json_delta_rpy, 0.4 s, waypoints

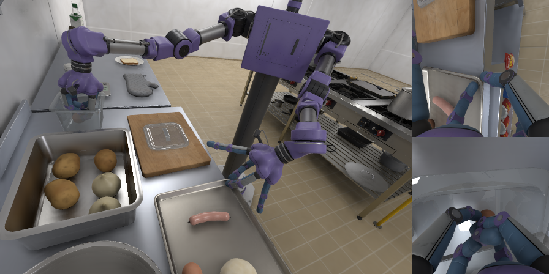R 703 -704 47, 14 -9 -99, -32 -95 4, 34, tips 0 -10 175, -14 0 154, -1 44 192, 25 0 113. L 769 -88 21, 7 -61 -79, -97 14 -19, 14, tips 0 13 179, 144 0 159, 0 -20 180, -144 0 159. Camera 1248 -158 510, -81 -8 -58, -23 96 18

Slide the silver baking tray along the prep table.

{"right": {"position": {"x": 0.9, "y": -0.2, "z": -3.2}, "rotation": {"roll": -0.1, "pitch": -0.1, "yaw": 0.0}, "grip": 0.10, "thumb": {"thumb_x": 0.0, "thumb_y": 5.8, "thumb_z": -3.4}, "index": {"index_x": -2.3, "index_y": 0.0, "index_z": -1.8}, "middle": {"middle_x": 0.4, "middle_y": -12.6, "middle_z": -2.2}, "ring": {"ring_x": 0.5, "ring_y": 0.0, "ring_z": 0.6}}, "left": {"position": {"x": -0.4, "y": -0.2, "z": -0.9}, "rotation": {"roll": 0.0, "pitch": 0.1, "yaw": 0.0}, "grip": 0.04, "thumb": {"thumb_x": 0.0, "thumb_y": -5.8, "thumb_z": -0.5}, "index": {"index_x": 1.8, "index_y": 0.0, "index_z": -1.8}, "middle": {"middle_x": 0.1, "middle_y": 1.5, "middle_z": -1.4}, "ring": {"ring_x": -1.8, "ring_y": 0.0, "ring_z": -1.8}}}
